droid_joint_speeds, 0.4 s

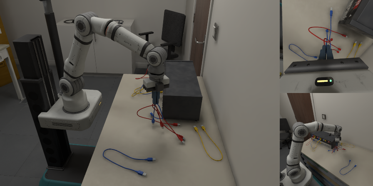R joints 20 21 90 -1 68 -140, 565 -186 177, 0 -1 -100, 86 51 -1, 2. Torso joints 370. Base. Camera 629 -1067 745, -13 85 -51, 99 15 -1

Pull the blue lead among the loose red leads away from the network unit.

[-0.27, -0.34, 0.56, -0.85, -0.75, 0.76, 1.00, 0.000, 0.000, 0.000, 0.000]
